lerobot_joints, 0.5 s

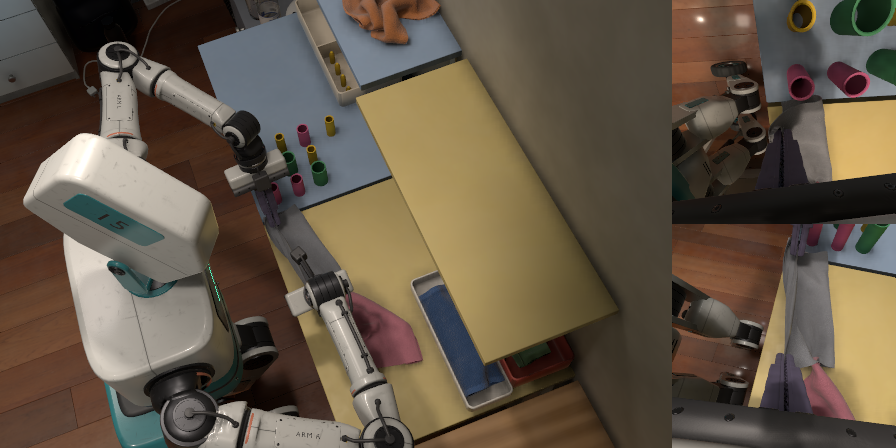R joints 78 30 -93 122 80 -64 -3, 311 26 55, -7 40 -91, 100 8 -5, 2. L joints 62 84 -77 136 -90 66 -36, 291 237 54, 0 -34 -94, 100 8 -3, 2. Torso joints 302. Base. Camera 267 -600 1515, 9 46 -88, 93 -35 -9
{"right_j1.pos": 77.8, "right_j2.pos": 29.8, "right_j3.pos": -92.8, "right_j4.pos": 121.6, "right_j5.pos": 80.0, "right_j6.pos": -64.1, "right_j7.pos": -2.6, "right_grip.pos": 2, "left_j1.pos": 61.9, "left_j2.pos": 84.3, "left_j3.pos": -77.4, "left_j4.pos": 136.2, "left_j5.pos": -89.8, "left_j6.pos": 66.0, "left_j7.pos": -36.2, "left_grip.pos": 2, "t1.pos": 302.2, "forward.pos": 0.0, "left.pos": 0.0, "turn_left.pos": 0.0}

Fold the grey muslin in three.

{"right_j1.pos": 77.9, "right_j2.pos": 29.1, "right_j3.pos": -91.5, "right_j4.pos": 117.1, "right_j5.pos": 86.2, "right_j6.pos": -65.4, "right_j7.pos": -7.4, "right_grip.pos": 0, "left_j1.pos": 62.6, "left_j2.pos": 81.6, "left_j3.pos": -76.7, "left_j4.pos": 132.1, "left_j5.pos": -85.7, "left_j6.pos": 69.3, "left_j7.pos": -37.3, "left_grip.pos": 0, "t1.pos": 302.2, "forward.pos": 0.2, "left.pos": 0.0, "turn_left.pos": 0.0}
